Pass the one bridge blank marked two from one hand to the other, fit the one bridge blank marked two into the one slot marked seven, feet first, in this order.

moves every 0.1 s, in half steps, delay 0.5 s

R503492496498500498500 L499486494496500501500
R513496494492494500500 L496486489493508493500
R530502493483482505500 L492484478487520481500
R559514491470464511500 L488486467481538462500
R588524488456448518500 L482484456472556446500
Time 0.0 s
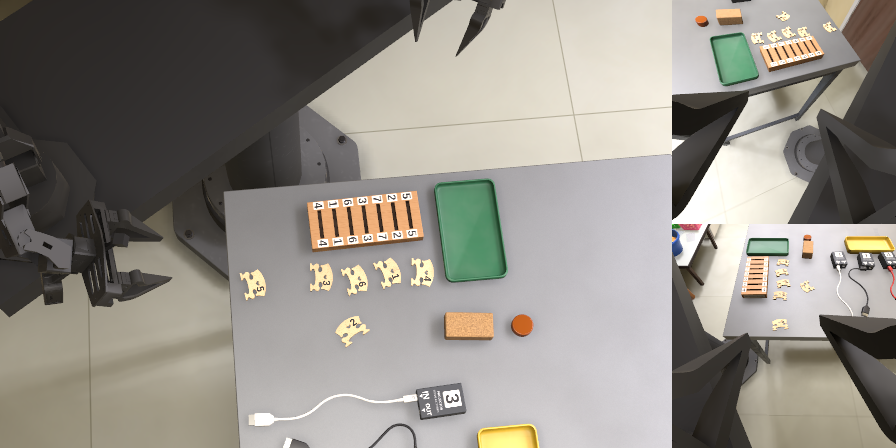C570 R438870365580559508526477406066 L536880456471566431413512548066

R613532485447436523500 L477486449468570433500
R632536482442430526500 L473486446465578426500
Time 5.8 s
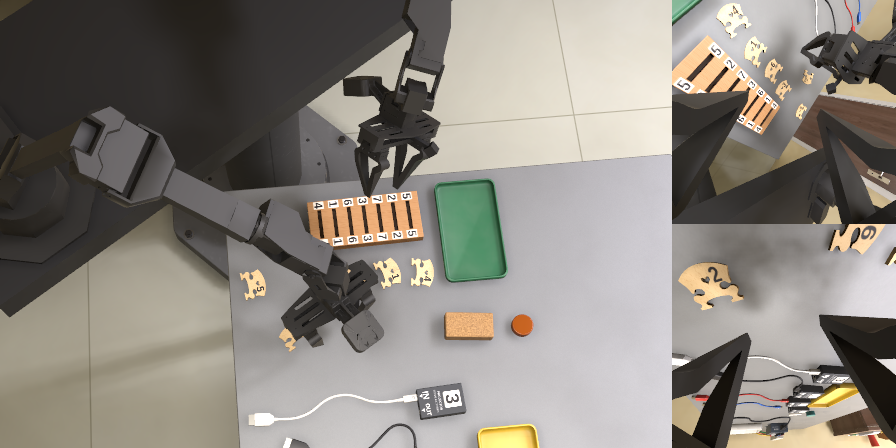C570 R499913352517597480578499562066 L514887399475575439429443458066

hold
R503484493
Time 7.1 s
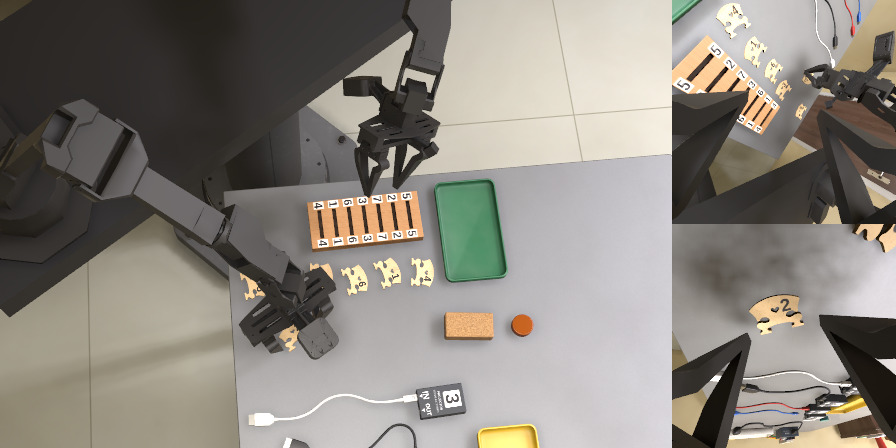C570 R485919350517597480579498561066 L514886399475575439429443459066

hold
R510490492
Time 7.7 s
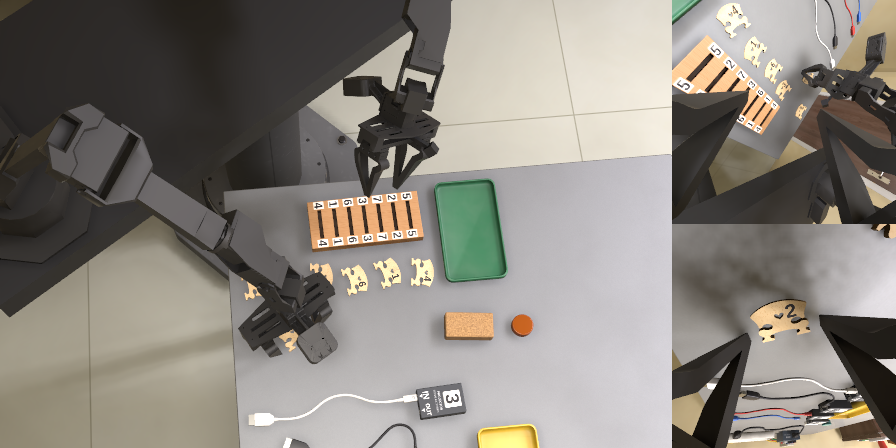C570 R484922350516597480579499561055 L514886399475575439429443459066

R516430493498500491500 L493474493494502501460
R519402497510518488500 L493474493494502501471
R530380504526540480500
R539382518543560478500
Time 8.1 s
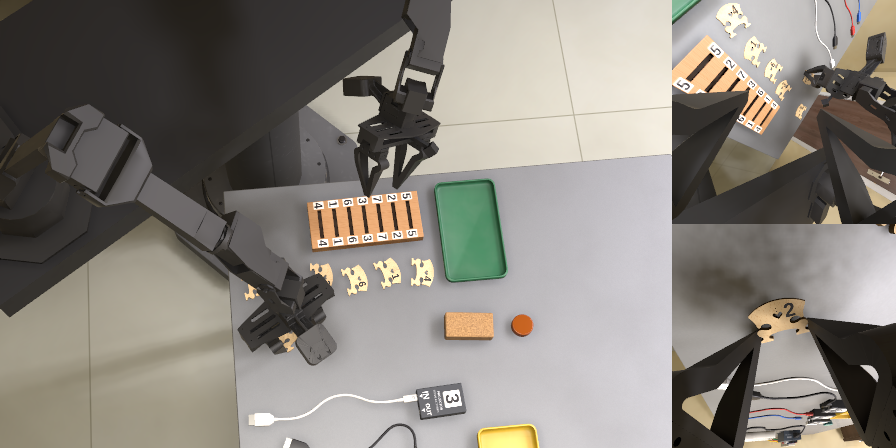C570 R484922349516597480579499561045 L514886399475575439429443459066

R546394535553574475500
R558408558560580475500
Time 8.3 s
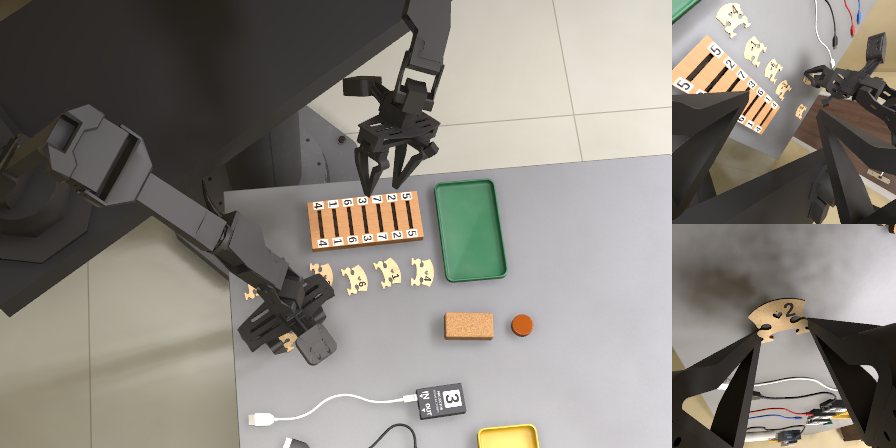C570 R484922349516597480579499561045 L514886399475575439429443459065

R569418576564582473500
R575424589564582473500
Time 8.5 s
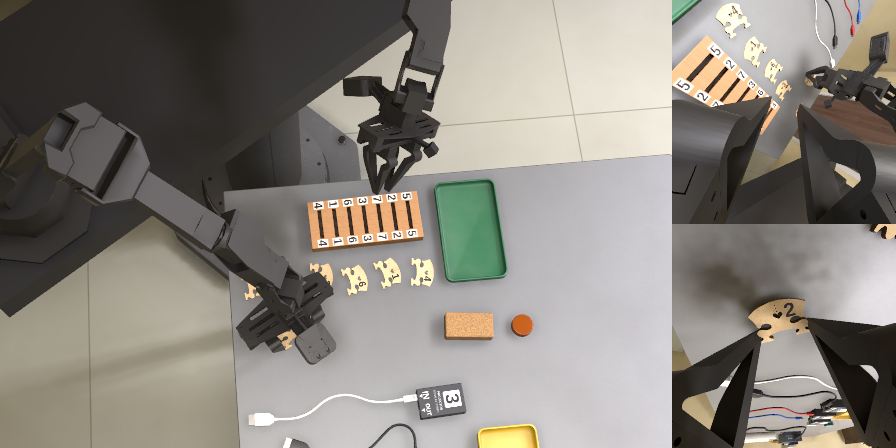C570 R484919350515597482580498559045 L514886399475575439429443459025

R580428596564582473500
R584432603564580473500
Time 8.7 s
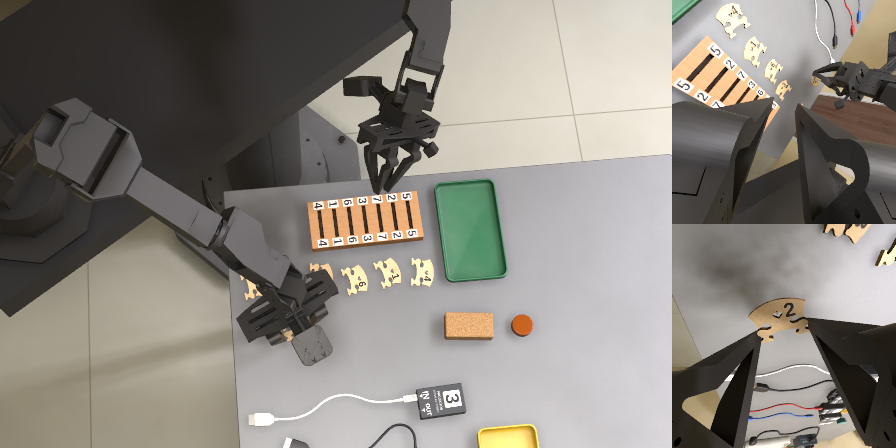C570 R485914351516598487585492551045 L514886399475575439429443459022

R584436607564580473500
R576440604564578475500
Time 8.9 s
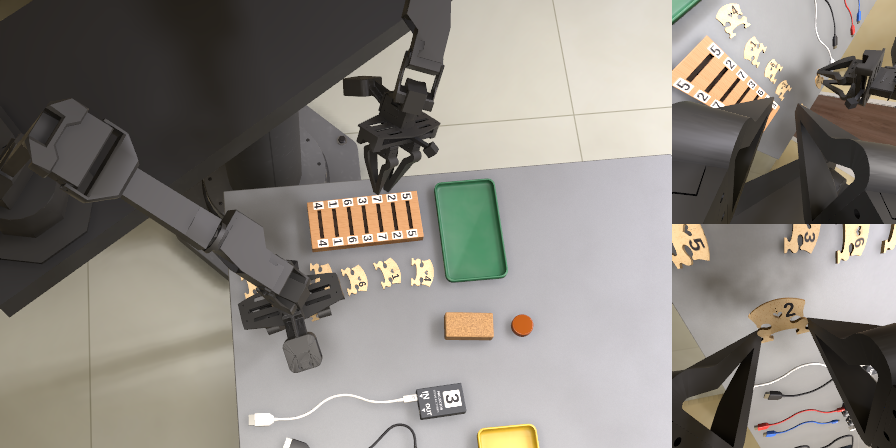C570 R488908356520598502595480524045 L514886399475575439429443459022

R570442593559574477500
R557442574546558480500
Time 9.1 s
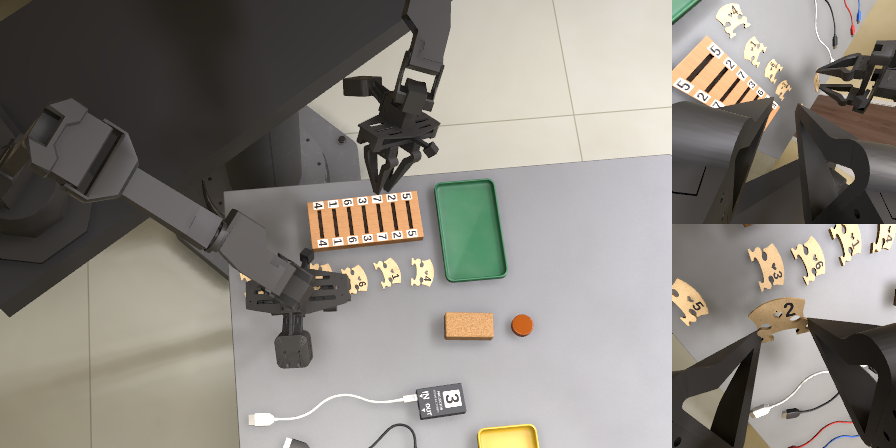C570 R492905362526595514597474496045 L514886399475575439429443459022

R545446555532540484500
R528452534518524489500
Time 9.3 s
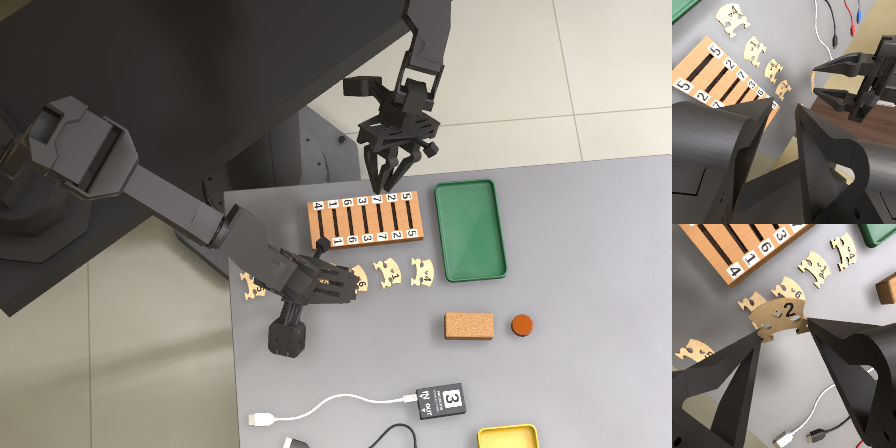C570 R498902370535590524591472469045 L514886399475575439429443459022

hold
hold
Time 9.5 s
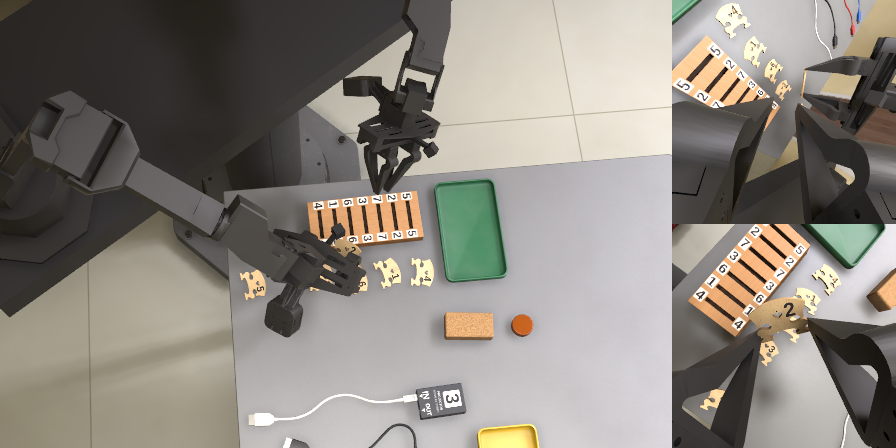C570 R502900376543585529583475451045 L514886399475575439429443459022

hold
L490480486493500503500
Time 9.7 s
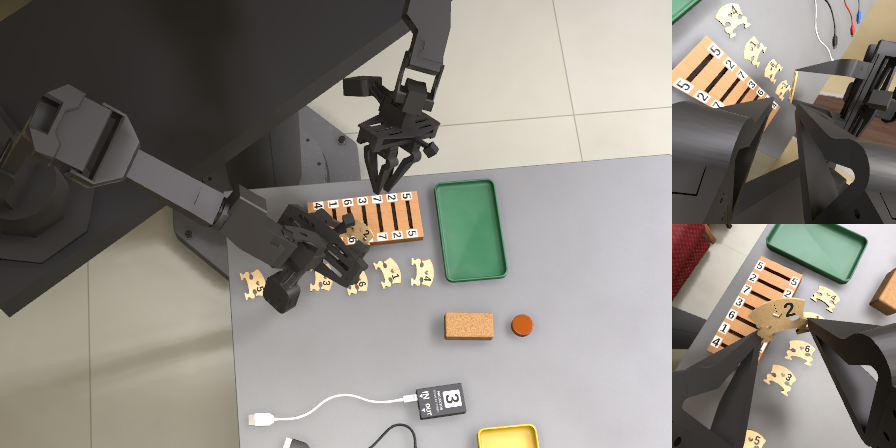C570 R507899383553578533570481432045 L514886399475575439429443459022

L486486479493498503500
L482498468495496503500
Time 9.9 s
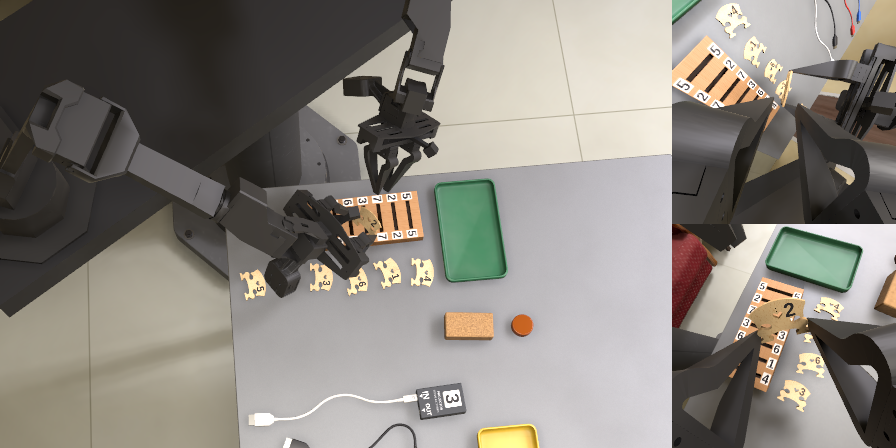C570 R510897388559574533561486422045 L514886399475575439429443459022

L477508461
L475512459
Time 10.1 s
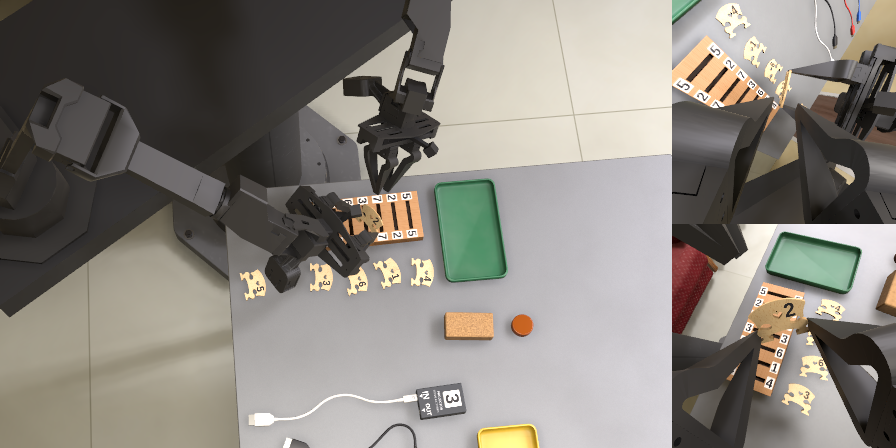C570 R511896388559573533560488421045 L514886399475575439429443459022

L475512461
L480502468
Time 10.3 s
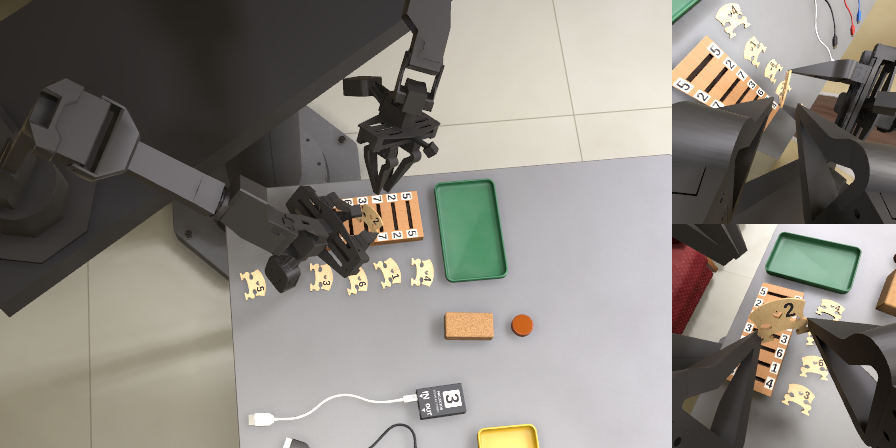C570 R511896388559573533560488421045 L514887399475575440429443459022

L482492474
hold
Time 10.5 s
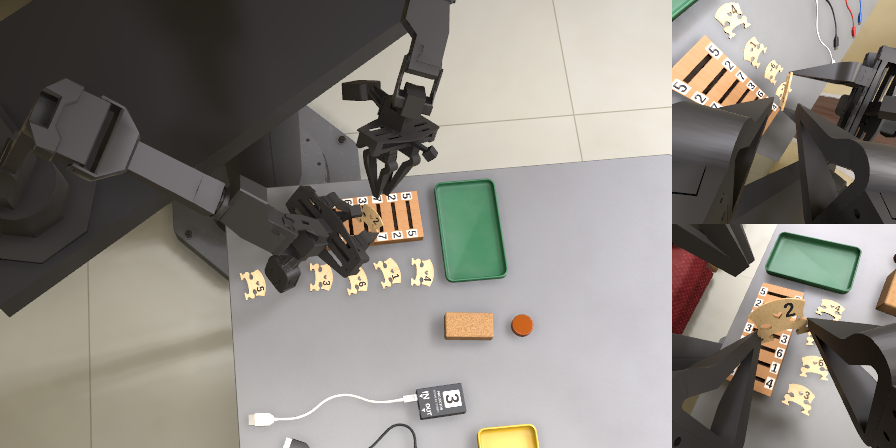C570 R511896388559573533560488421045 L514888398475576439430443458022

L488474486
hold
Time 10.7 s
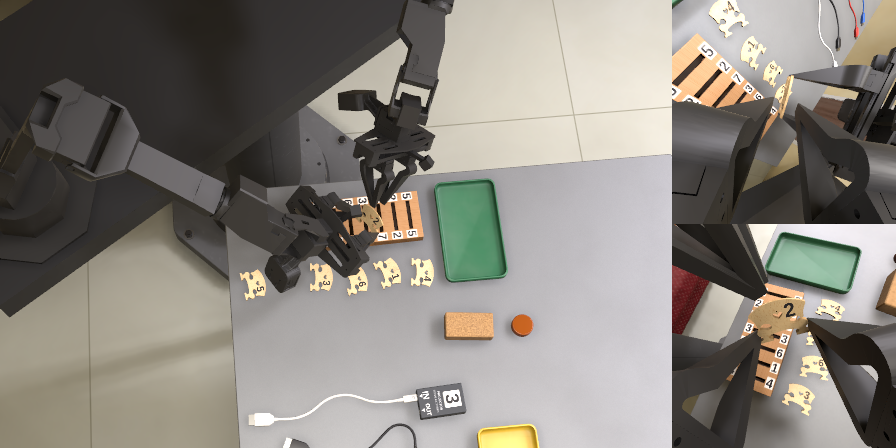C570 R511896388559573533560488421045 L512892395476576439430443457022

hold
L490472490493500503478
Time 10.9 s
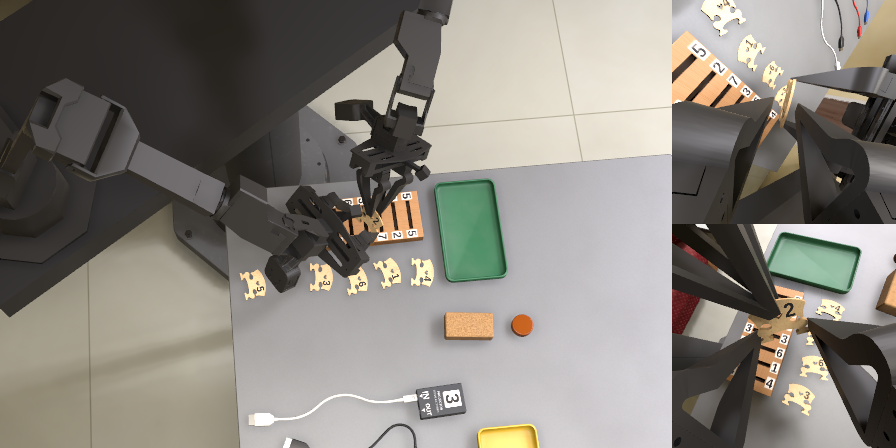C570 R511896388559573533560488421045 L511895393476576440430443457022

hold
L491472492
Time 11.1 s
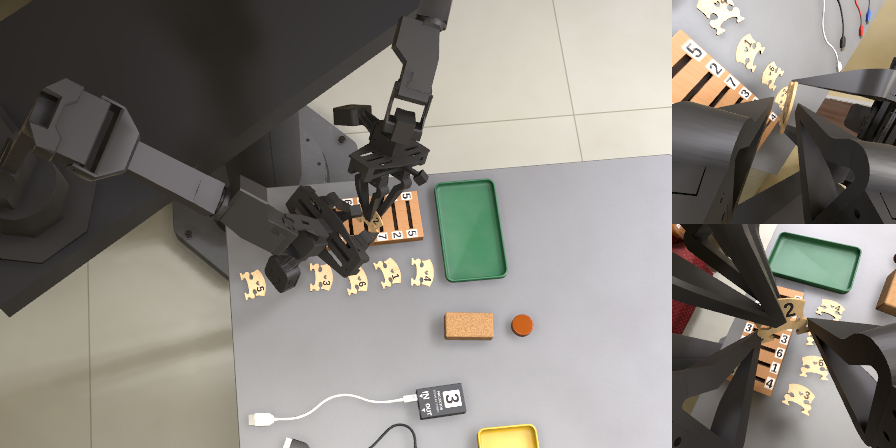C570 R511896388559573533560488421045 L511896392476576440430443457022

hold
hold
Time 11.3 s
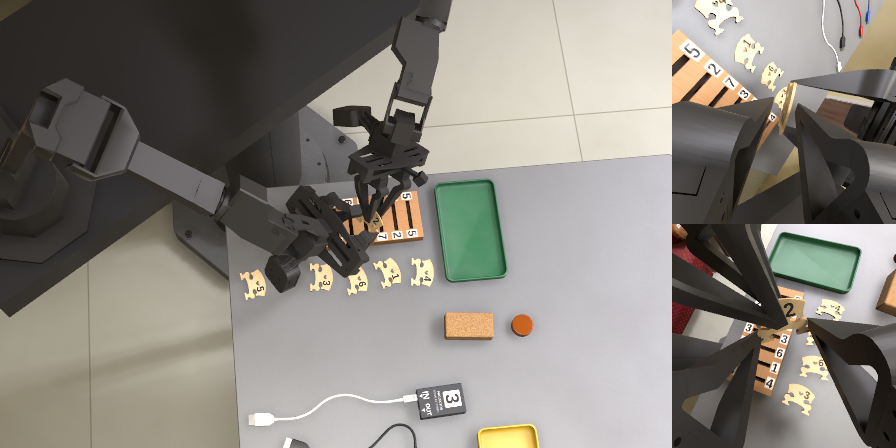C570 R511896388559573533560488421045 L511896392476576440430443457022

hold
R507466503500500492513
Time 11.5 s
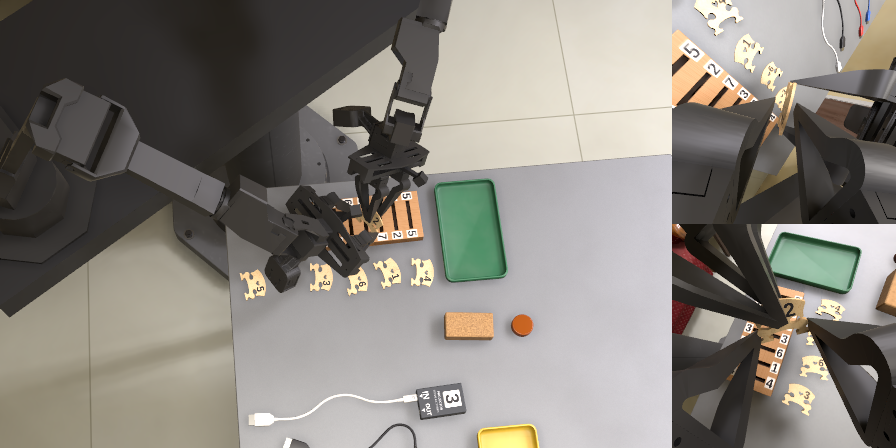C570 R511896388559573533560488421045 L511896391476576440430443457004

hold
hold
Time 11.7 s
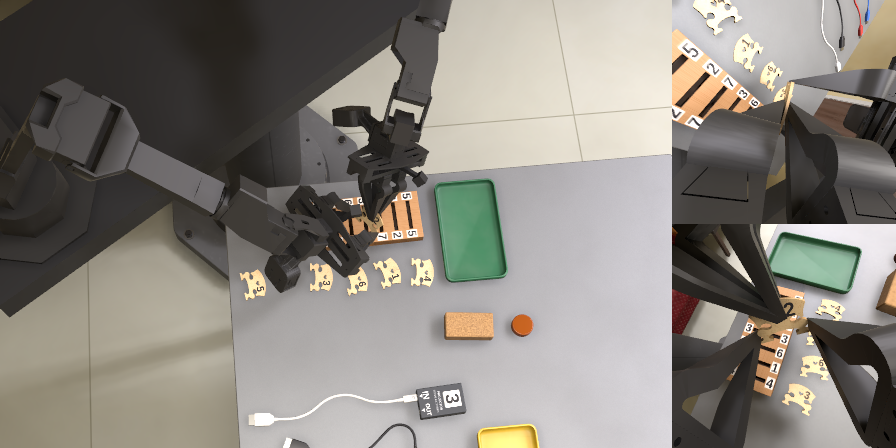C570 R511896388559573533560488421045 L511896391475576439430443457003

hold
R498464498497500493500
R486456489497500495500
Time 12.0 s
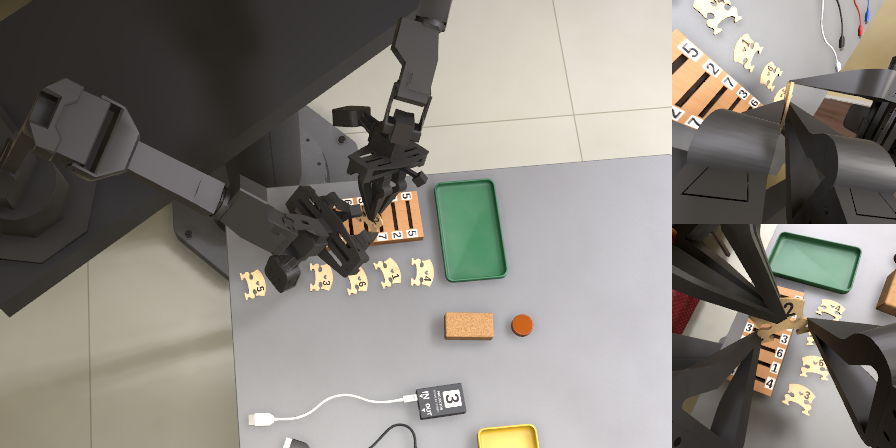C570 R511896388559573533560488421046 L511896391475576439430443457002

R468442478
R450424464
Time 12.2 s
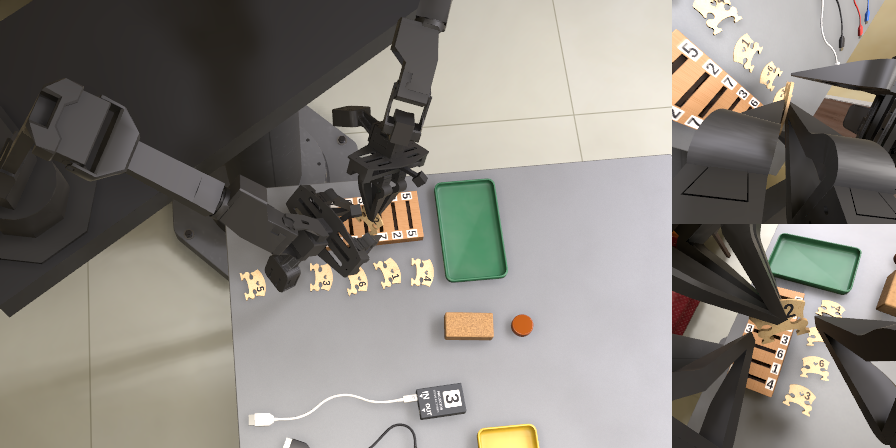C570 R511896389559573533560488421058 L511896391475576439430443457002

R436412453497502495500 L495466495493504497500
R423408453497500493500 L498452502492510488500
R426416460 L502450513493518474500
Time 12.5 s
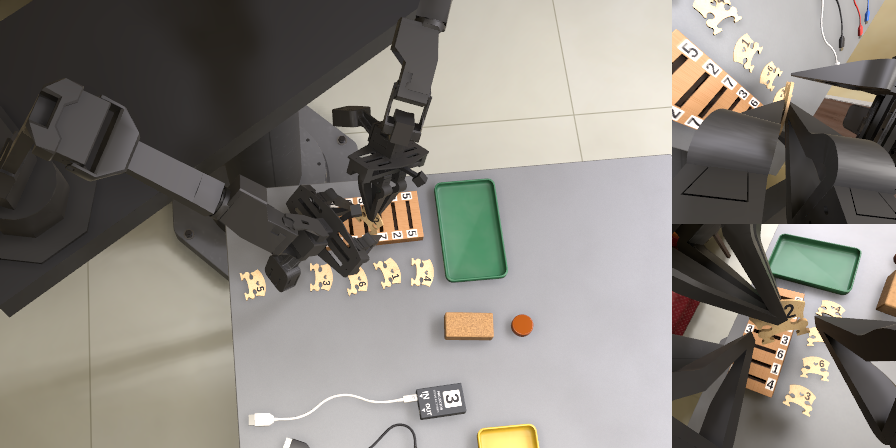C570 R511896389560573534559488421058 L511896391475576439430443457002

R439430468 L507454528496528457500
R459446478 L511456541499538443500
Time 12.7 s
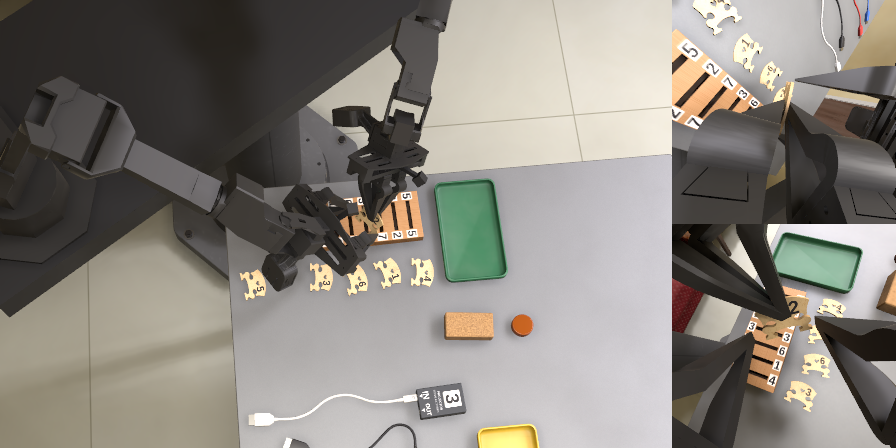C570 R509895389559574534561488421058 L511896391475576439430443457002

R478460488 L515464550501544431500
L517480542503544429500
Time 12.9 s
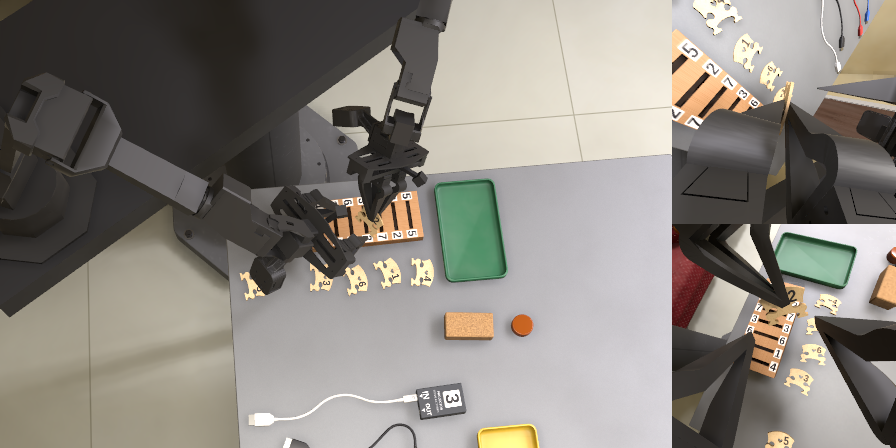C570 R504890386559574534560488421058 L511896391476576439430443457002

L516500525504542434500
L513512507505532450500
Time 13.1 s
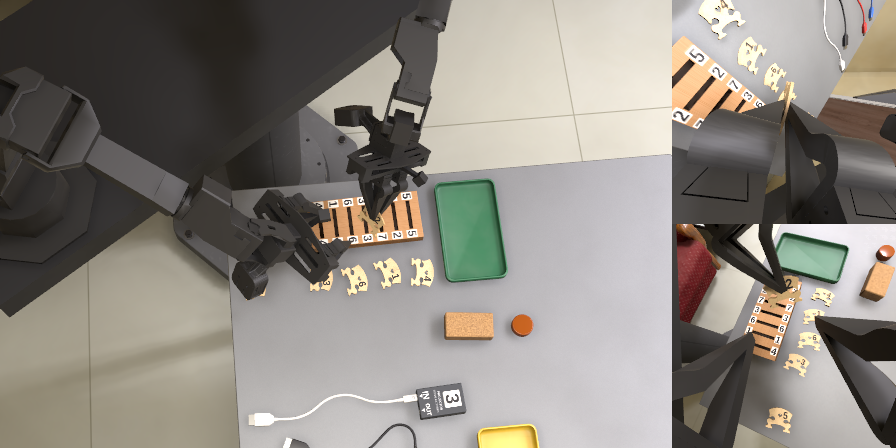C570 R498885382559574534561488421058 L512897392478578441425448459002

L511518494504520470500
L508516487502510488500
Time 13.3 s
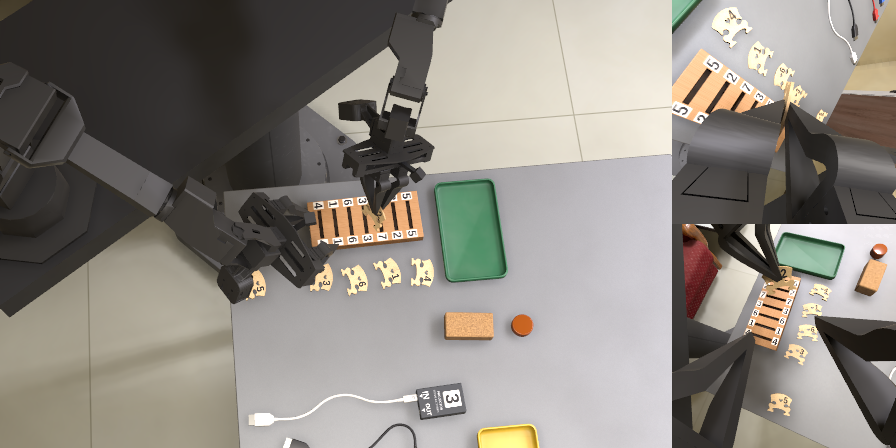C570 R494882380559573534560488421058 L513897395484581444415460466002

L503504484500504498500
L501496484500502502500
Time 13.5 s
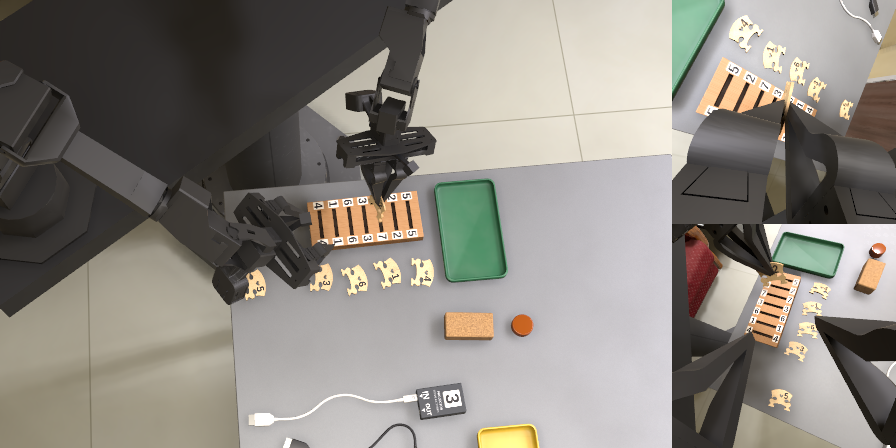C570 R493882380559573534561488421058 L514898399491584447407474474002

L503494484500502502500
L503490484
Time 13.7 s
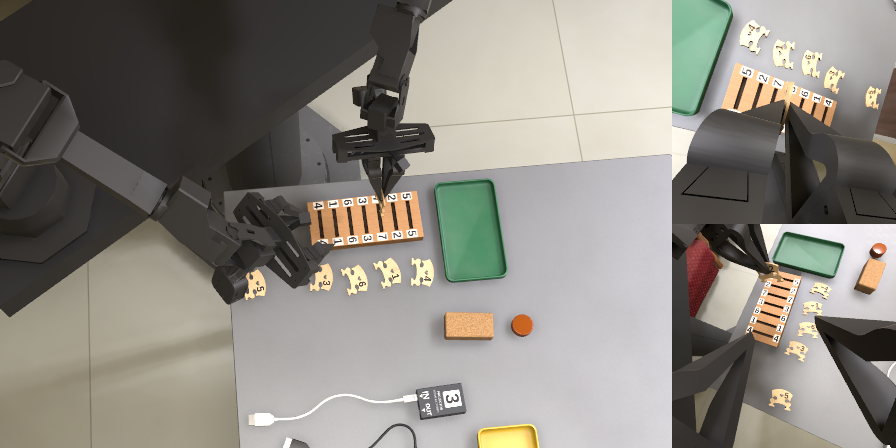C570 R493881380559573534561488422058 L516900402503587450401496487002

L503488484
L503484486
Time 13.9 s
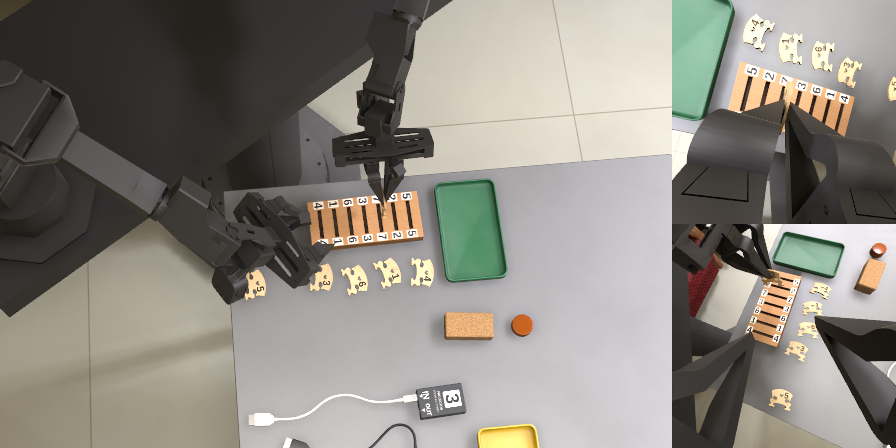C570 R493881380559573534561488422058 L517904402506588452400501490002

hold
hold
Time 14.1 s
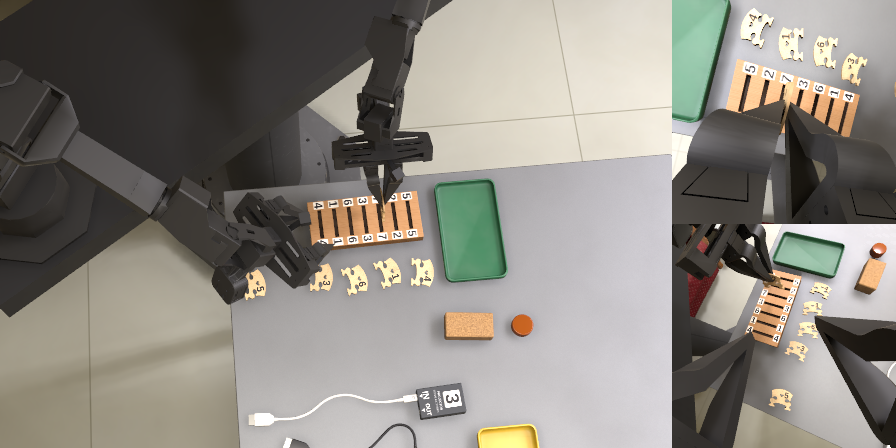C570 R493882380559573534561488422058 L517906402506588454400502491002

hold
L501482484496500501500
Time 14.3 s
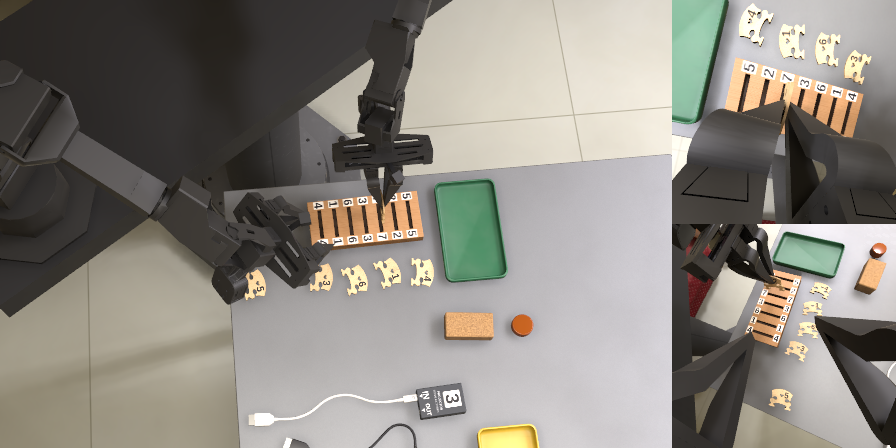C570 R493882380559573534561488422058 L517907401505589455400502492002

L501488482498500502500
L499492482
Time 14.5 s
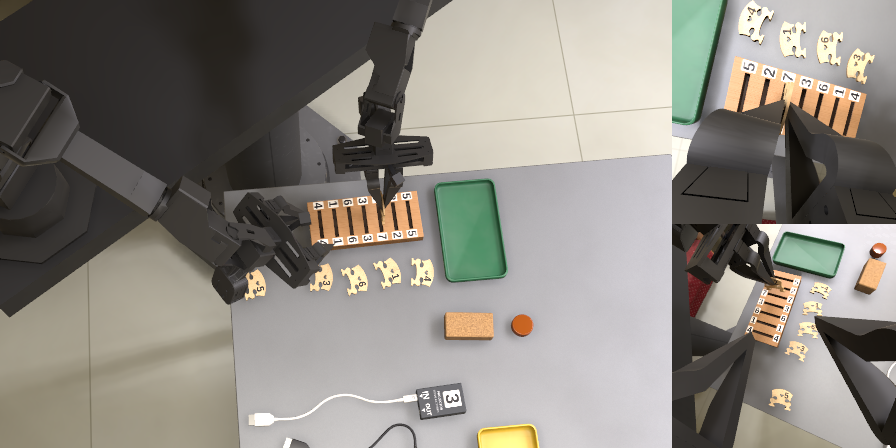C570 R493882380559573534561488422058 L517908401505589455400502492002

L499492482497500504500
L502490480497500504500
L502490480
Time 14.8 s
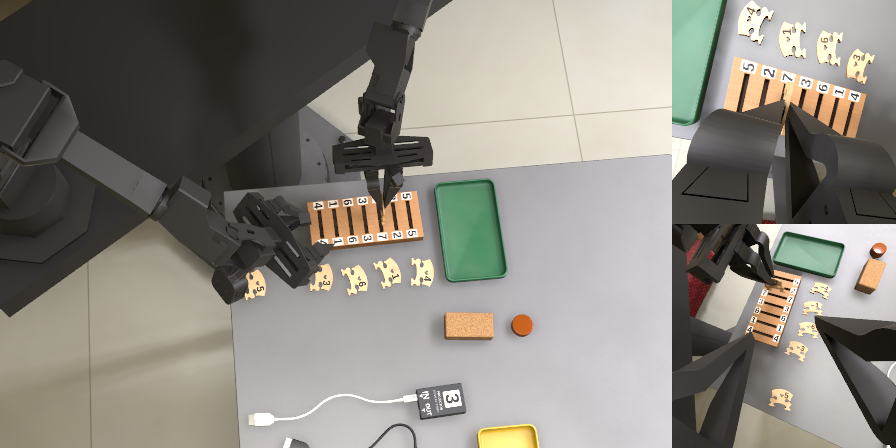C570 R493882380559573534561488422058 L517908401505589455400502492002

L504488480498500502500
L505486483
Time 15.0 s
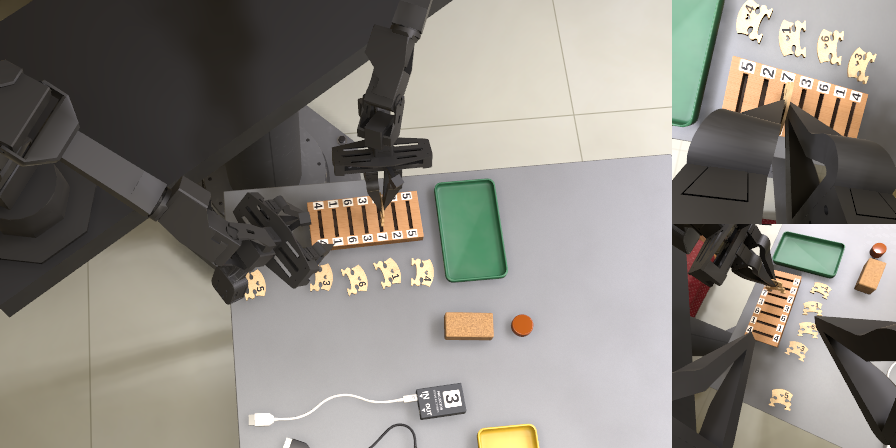C570 R493882380559573534561488422058 L517909401505590456400502492002

L507482487
L507482487
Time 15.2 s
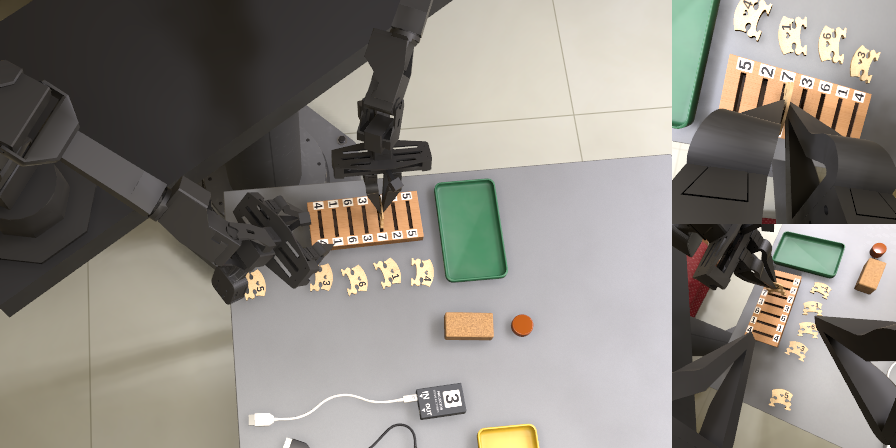C570 R493882380559573534561488422058 L516911401505590457400502492002

L507480487
L506480489
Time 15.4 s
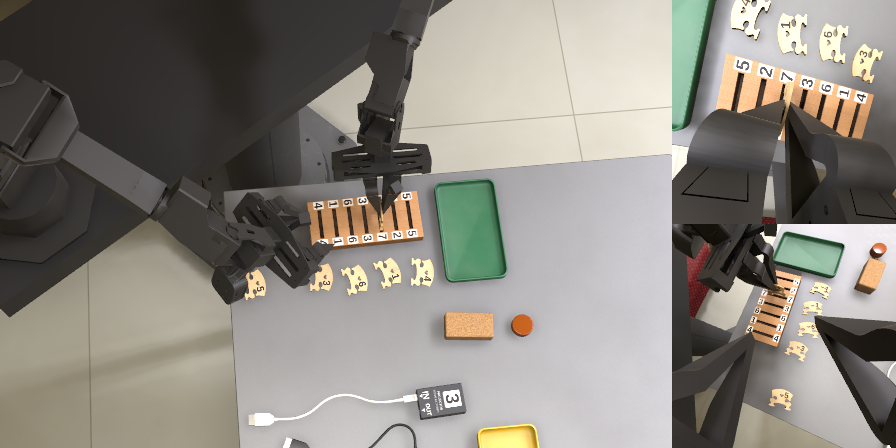C570 R493882380559573534561488422058 L516912400505590457400502493002

hold
hold
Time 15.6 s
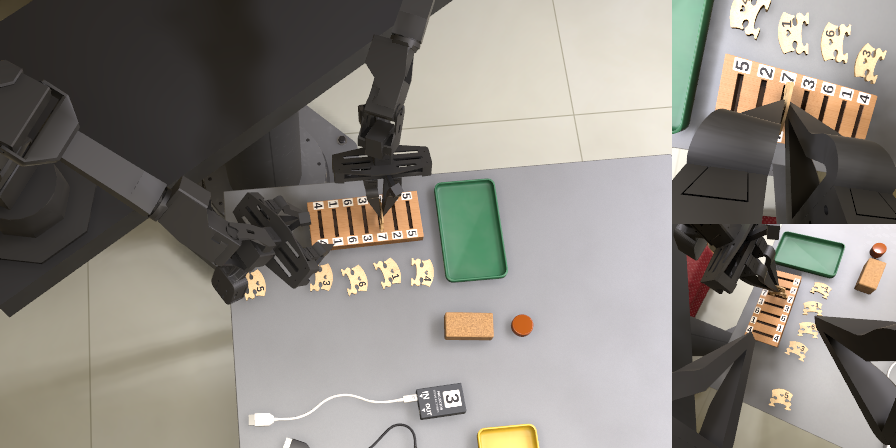C570 R493882380559573534561488422058 L517913400505591458400502493002

L499464496494500501500
L494452499489500502500
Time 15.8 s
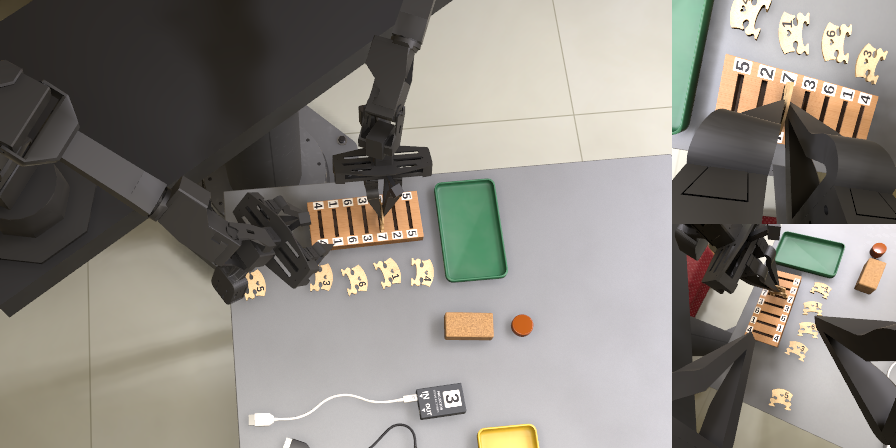C570 R493882380559573534561488422058 L517913400505591458400502493002

L491450504491502502500
L489448504495502503500
L496464497501500504500
L503482493507500503500
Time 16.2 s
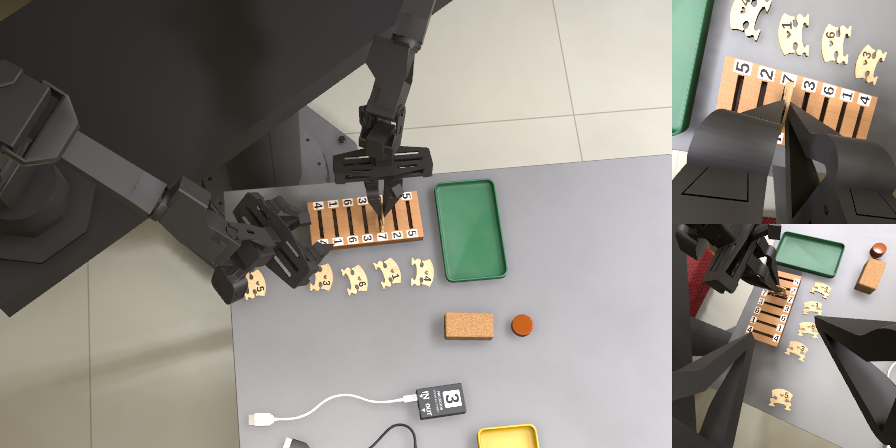C570 R493882380559573534561488422058 L517913399505590458400502493002

L505488485511498504500
L508496481513498505500
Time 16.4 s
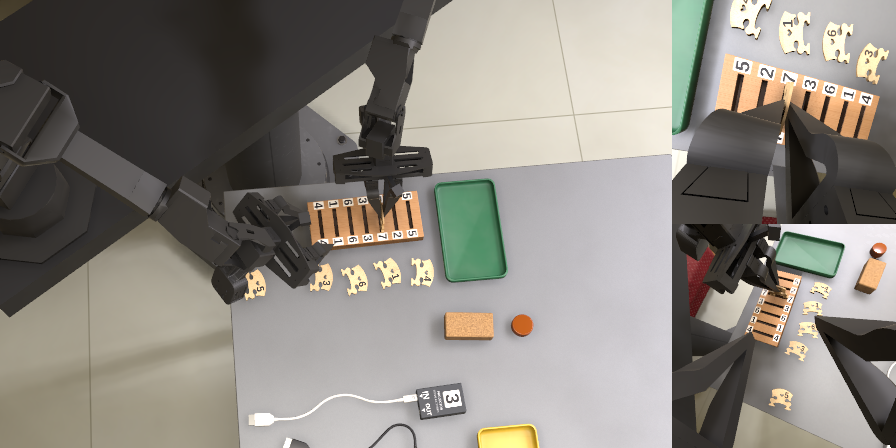C570 R493882380559573534561488422058 L517914400505591458400502493002

L505494483513498505500
L505494485511498504500
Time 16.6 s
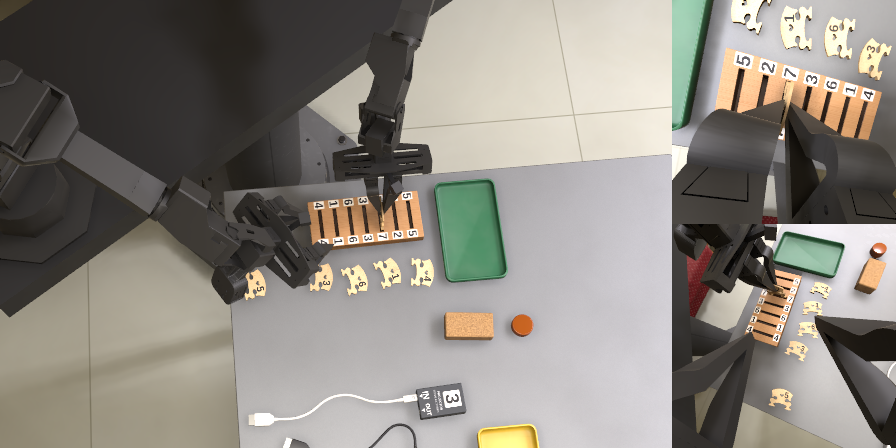C570 R493882380559573534561488422058 L517913401505591458400502493002

L505490485509498504500
L503488484
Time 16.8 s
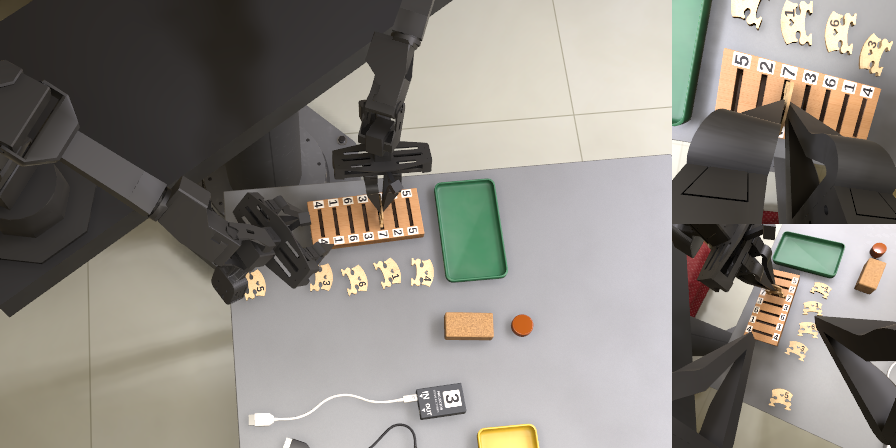C570 R493882380559573534561488422058 L517913402505592460400502493002

hold
L503484486498500502500
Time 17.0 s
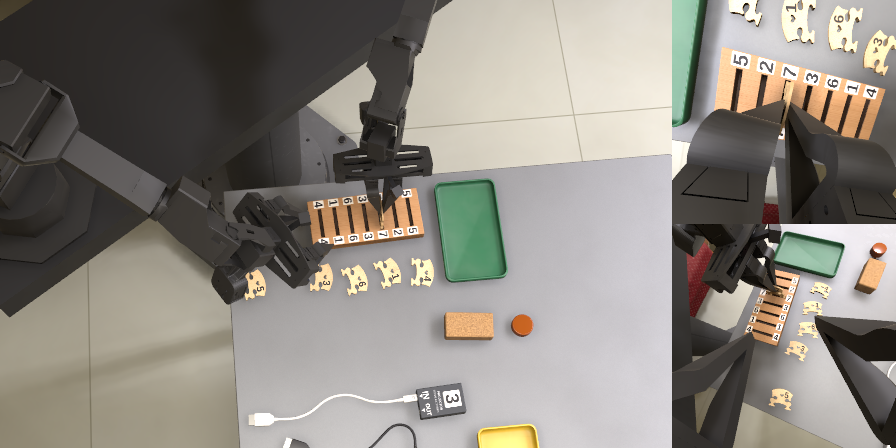C570 R493882380559573534561488422058 L517914401504594465400502493002

hold
hold
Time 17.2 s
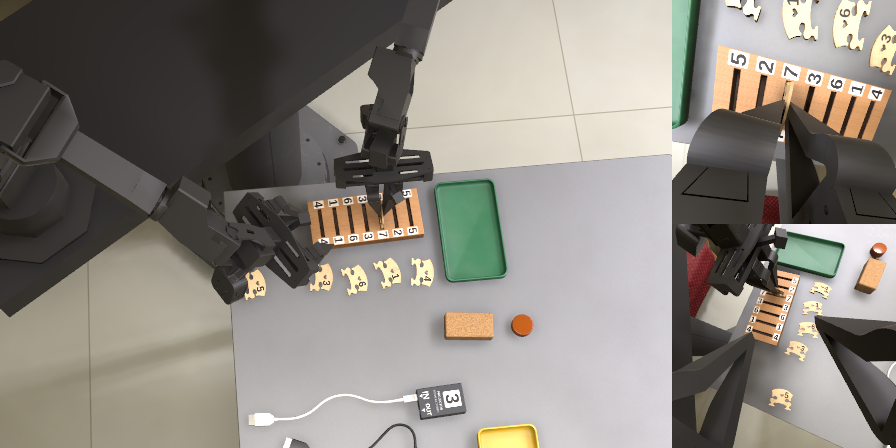C570 R493882380559573534561488422058 L517915401504595469400501493002

L503484486496500501522
hold
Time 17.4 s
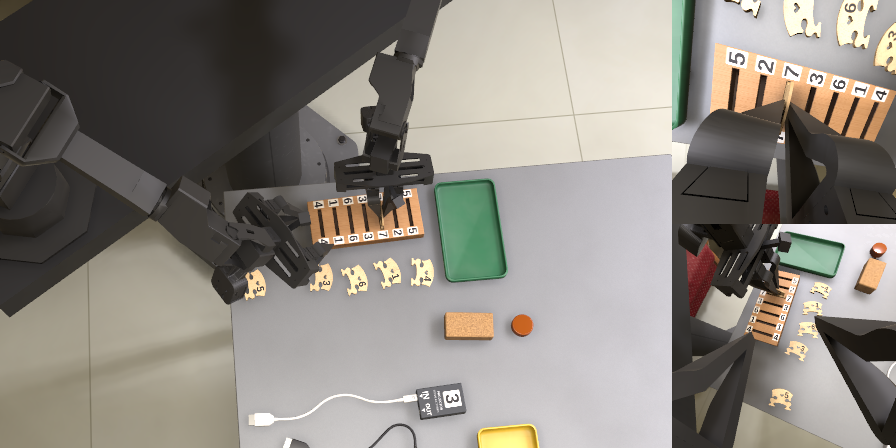C570 R493882380559573534561488422058 L517916401503596473400501493002

hold
hold
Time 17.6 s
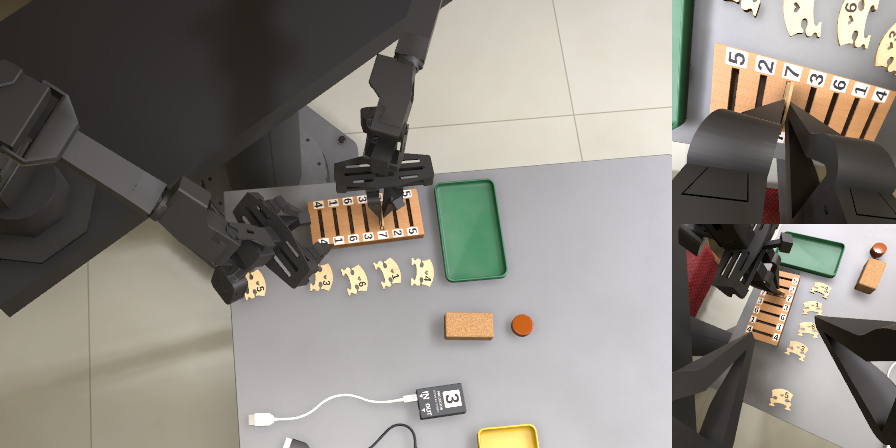C570 R493882380559573534561488422058 L517916401503597474400501492002

L502470488493500503500
L500442490491500502500
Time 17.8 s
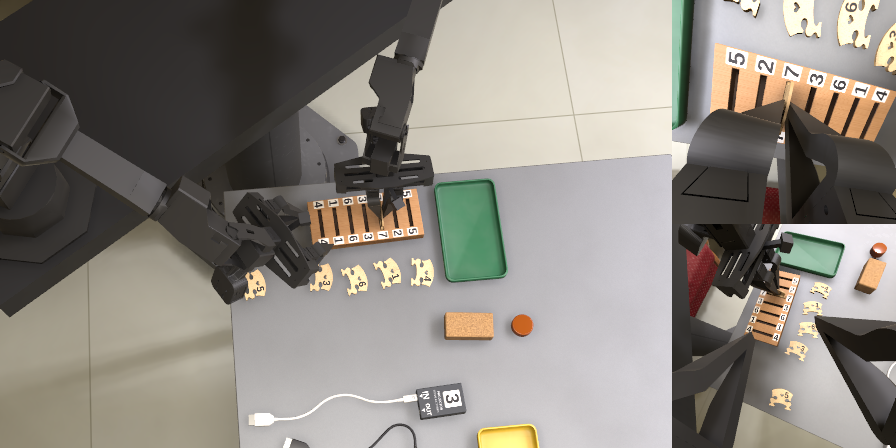C570 R493882380559573534561488422058 L517916401503597474400501493002

L495410495489502504500
L493376503
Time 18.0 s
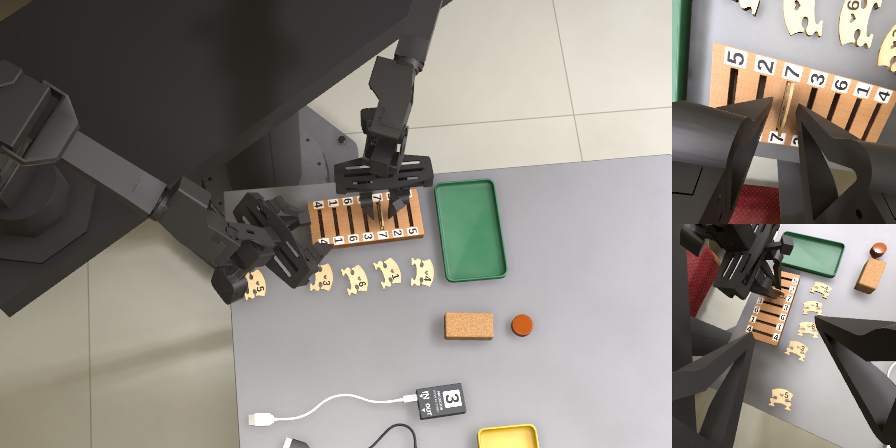C570 R493882380559573534561488422058 L517917401503597475400501493023

L489344506
L486330508487502506500
L484332509
L484348509
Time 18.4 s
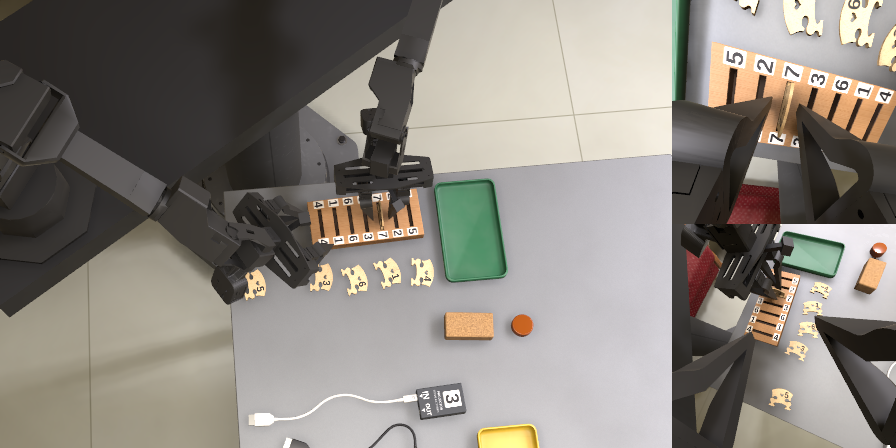C570 R493882380559573534561488422058 L517917401503597475400501493024

L487370506
L489398502
